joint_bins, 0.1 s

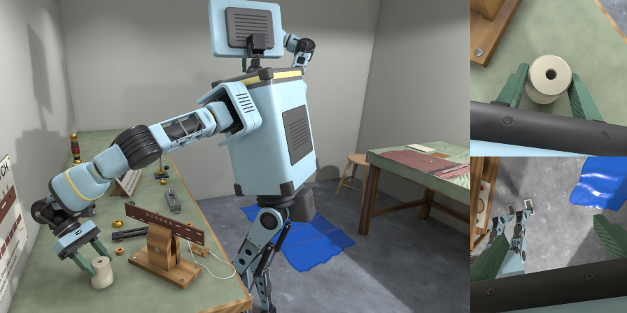R joints 20 131 20 96 135 -105 18, 326 -426 543, 0 0 -100, 0 -100 0, 110. L joints 72 83 -99 58 98 -96 -16, 140 705 58, -69 -15 -70, -21 98 0, 50. Torso joints 482. Base. Camera -532 1085 625, 50 -80 -33, -84 -54 2

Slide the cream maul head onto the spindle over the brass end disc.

128 128 128 128 128 128 128 255 132 128 130 138 119 126 129 87 128 128 128 128
